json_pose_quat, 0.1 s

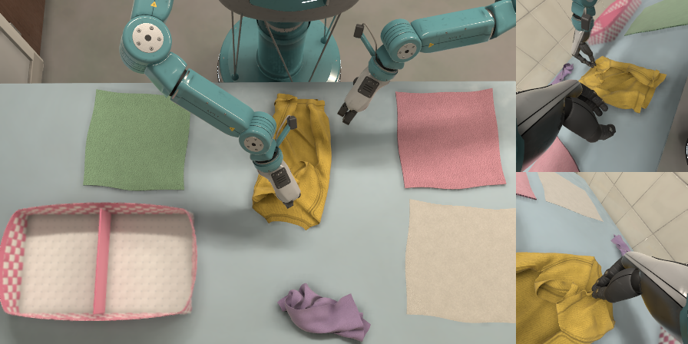R 612 -8 825, 0 1 -100, 87 48 0, 0, tips 14 40 125, 21 47 124, 5 50 126. L 400 144 855, -11 -8 -99, -89 46 6, 29, tips 15 -24 124, 21 -69 125, 4 -69 125. Base. Camera 856 -67 2042, -23 -1 -97, -1 100 0
{"right": {"position": [0.612, -0.008, 0.825], "rotation": [0.002, -0.508, -0.862, -0.003], "gripper": 0.000, "thumb": [0.014, 0.040, 0.125], "index": [0.021, 0.047, 0.124], "middle": [0.005, 0.050, 0.126]}, "left": {"position": [0.400, 0.144, 0.855], "rotation": [0.067, 0.520, -0.851, 0.005], "gripper": 0.029, "thumb": [0.015, -0.024, 0.124], "index": [0.021, -0.069, 0.125], "middle": [0.004, -0.069, 0.125]}, "base": [0.000, 0.000, 0.000]}

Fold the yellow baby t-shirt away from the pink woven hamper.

{"right": {"position": [0.613, -0.002, 0.834], "thumb": [0.019, 0.074, 0.109], "index": [0.018, 0.027, 0.114], "middle": [0.005, 0.039, 0.120]}, "left": {"gripper": 0.030}}
